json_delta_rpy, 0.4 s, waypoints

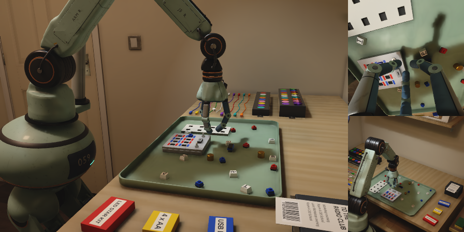R 464 106 62, -1 0 -100, 74 -67 -1, 21, tips 0 -20 146, 16 9 146, -16 9 146. Base. Camera 644 -768 352, -32 91 -27, 95 32 -4

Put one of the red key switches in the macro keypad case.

{"arm": {"position": {"x": 87.6, "y": -4.9, "z": -14.2}, "rotation": {"roll": -0.4, "pitch": -0.4, "yaw": -15.2}, "grip": 0.18, "thumb": {"thumb_x": 0.0, "thumb_y": -1.4, "thumb_z": 0.0}, "index": {"index_x": 2.4, "index_y": 1.6, "index_z": 0.3}, "middle": {"middle_x": -2.2, "middle_y": 1.1, "middle_z": 0.3}}, "base": {"forward": 0.0, "left": 0.2, "turn_left": 0.0}}
